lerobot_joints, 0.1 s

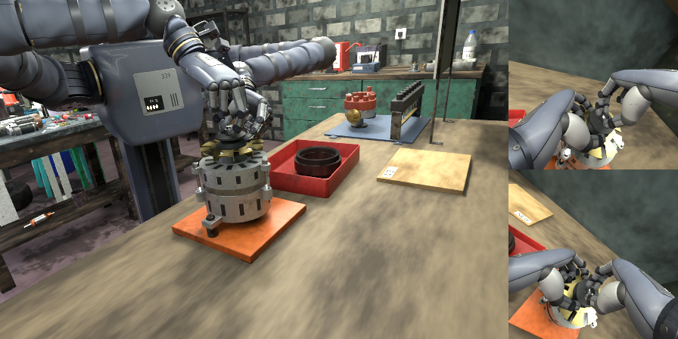R joints 113 32 -95 112 77 -73 67, 514 -37 205, 0 0 -100, 96 29 0, 11, tips 15 34 124, 25 59 125, 6 61 125, -10 41 57, -22 41 52. L joints 92 39 -96 131 23 -63 154, 509 -20 185, 30 -81 -50, -94 -34 0, 30, tips 15 -16 124, 15 -76 125, 6 -45 63, -10 -42 56, -22 -42 51. Torso joints 606. Camera 1002 -344 345, -75 55 -37, 62 78 -9
{"right_j1.pos": 112.6, "right_j2.pos": 31.9, "right_j3.pos": -95.2, "right_j4.pos": 111.5, "right_j5.pos": 76.8, "right_j6.pos": -72.9, "right_j7.pos": 67.1, "right_grip.pos": 12, "right_thumb_x.pos": 15.1, "right_thumb_y.pos": 34.1, "right_thumb_z.pos": 123.9, "right_index_x.pos": 24.5, "right_index_y.pos": 59.1, "right_index_z.pos": 125.2, "right_middle_x.pos": 5.9, "right_middle_y.pos": 61.3, "right_middle_z.pos": 124.8, "right_ring_x.pos": -9.6, "right_ring_y.pos": 40.7, "right_ring_z.pos": 57.3, "right_little_x.pos": -21.6, "right_little_y.pos": 40.9, "right_little_z.pos": 51.7, "left_j1.pos": 92.4, "left_j2.pos": 39.2, "left_j3.pos": -96.1, "left_j4.pos": 130.7, "left_j5.pos": 22.5, "left_j6.pos": -63.0, "left_j7.pos": 153.8, "left_grip.pos": 31, "left_thumb_x.pos": 15.2, "left_thumb_y.pos": -15.7, "left_thumb_z.pos": 124.4, "left_index_x.pos": 15.0, "left_index_y.pos": -76.4, "left_index_z.pos": 125.2, "left_middle_x.pos": 6.1, "left_middle_y.pos": -45.4, "left_middle_z.pos": 62.6, "left_ring_x.pos": -10.1, "left_ring_y.pos": -42.3, "left_ring_z.pos": 56.2, "left_little_x.pos": -22.0, "left_little_y.pos": -42.0, "left_little_z.pos": 51.0, "t1.pos": 605.8}

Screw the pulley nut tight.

{"right_j1.pos": 115.8, "right_j2.pos": 23.7, "right_j3.pos": -98.0, "right_j4.pos": 108.9, "right_j5.pos": 76.2, "right_j6.pos": -87.0, "right_j7.pos": 94.2, "right_grip.pos": 0, "right_thumb_x.pos": 17.4, "right_thumb_y.pos": 57.6, "right_thumb_z.pos": 114.8, "right_index_x.pos": 21.7, "right_index_y.pos": 46.9, "right_index_z.pos": 120.5, "right_middle_x.pos": 5.6, "right_middle_y.pos": 50.3, "right_middle_z.pos": 119.8, "right_ring_x.pos": -9.7, "right_ring_y.pos": 40.8, "right_ring_z.pos": 57.3, "right_little_x.pos": -21.3, "right_little_y.pos": 40.9, "right_little_z.pos": 51.4, "left_j1.pos": 92.3, "left_j2.pos": 39.2, "left_j3.pos": -96.1, "left_j4.pos": 130.7, "left_j5.pos": 22.4, "left_j6.pos": -63.0, "left_j7.pos": 153.8, "left_grip.pos": 16, "left_thumb_x.pos": 17.1, "left_thumb_y.pos": -42.2, "left_thumb_z.pos": 118.3, "left_index_x.pos": 18.6, "left_index_y.pos": -49.4, "left_index_z.pos": 118.2, "left_middle_x.pos": 6.1, "left_middle_y.pos": -45.4, "left_middle_z.pos": 62.6, "left_ring_x.pos": -10.6, "left_ring_y.pos": -41.7, "left_ring_z.pos": 56.7, "left_little_x.pos": -21.6, "left_little_y.pos": -42.1, "left_little_z.pos": 51.2, "t1.pos": 606.6}
